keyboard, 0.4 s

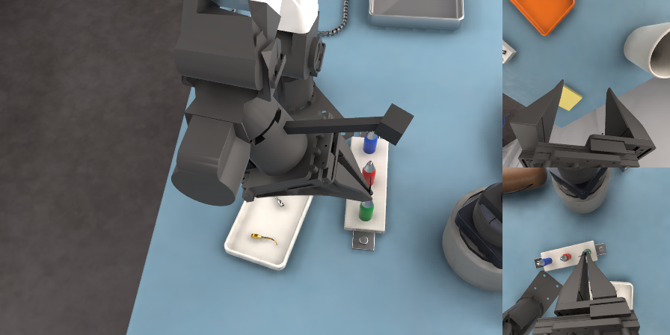R 77 563 334, 49 86 -10, -20 0 -98, 4. L 27 511 -166, 4 100 0, 52 -2 -85, 75. Camera 1470, -6 83 55, 100 7 0

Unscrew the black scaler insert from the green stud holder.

R> d1 s4 q40 x4
